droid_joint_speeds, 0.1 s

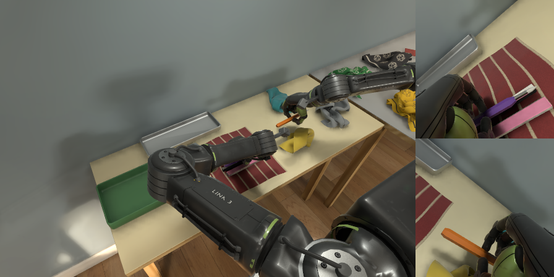R joints 85 55 -96 119 47 -69 74, 486 -198 884, -1 1 -100, 100 0 -1, 4, tips 18 31 106, 20 55 108, 7 45 65, -10 42 57, -21 41 52. L joints 84 22 -109 107 -140 75 -80, 474 31 810, 0 0 -100, -100 -1 0, 1, tips 17 -34 107, 18 -57 108, 6 -44 65, -10 -42 57, -22 -41 52. Torso joints 380. Base. Camera 53 390 1515, 59 -32 -74, -50 -87 -2

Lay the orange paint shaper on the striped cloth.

[0.00, 0.00, 0.00, 0.00, 0.00, 0.00, 0.00, 1.00, 0.000, 0.000, 0.000, 0.000, 0.000, 0.000, 0.000, 0.000, 0.000, 0.000, 0.000, 0.000, 0.000, 0.000, 0.000, -0.02, -0.06, -0.05, -0.05, -0.02, 0.05, -0.01, 1.00, 0.000, 0.000, 0.000, 0.000, 0.000, 0.000, 0.000, 0.000, 0.000, 0.000, 0.000, 0.000, 0.000, 0.000, 0.000, 0.000, 0.000, 0.000, 0.00]
